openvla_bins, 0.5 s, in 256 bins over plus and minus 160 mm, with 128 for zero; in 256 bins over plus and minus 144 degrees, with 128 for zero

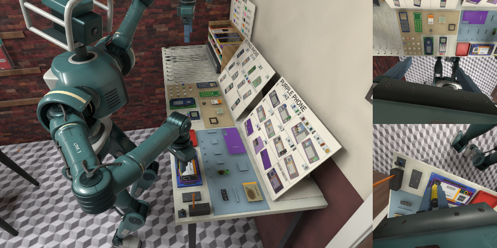R -19 157 861, 2 76 65, -66 -48 58, 13. L 10 -385 1025, 2 76 65, -11 65 -75, 110. Base. Camera 776, -2 -76 -65

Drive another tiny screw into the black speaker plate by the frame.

128 128 128 129 168 163 0 128 128 128 128 128 128 255 128 128 128
